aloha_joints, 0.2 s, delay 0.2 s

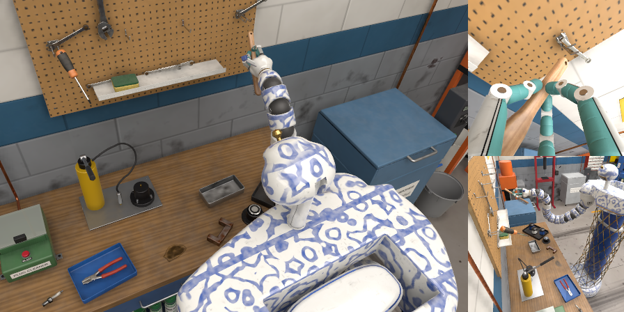R joints 11 19 10 32 13 -32 76, 870 -386 657, 97 -26 1, -24 -86 44, 11, tips 0 -15 145, 6 4 143, -15 10 146. Torso joints 646. Camera -286 442 1487, 58 -40 -71, -50 -86 8
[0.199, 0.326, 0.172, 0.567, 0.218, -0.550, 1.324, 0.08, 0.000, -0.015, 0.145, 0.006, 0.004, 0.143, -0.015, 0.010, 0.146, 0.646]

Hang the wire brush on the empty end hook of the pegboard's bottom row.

[0.160, 0.378, 0.179, 0.536, 0.225, -0.569, 1.278, 0.00, -0.002, 0.007, 0.132, 0.003, 0.003, 0.142, 0.009, -0.015, 0.124, 0.646]
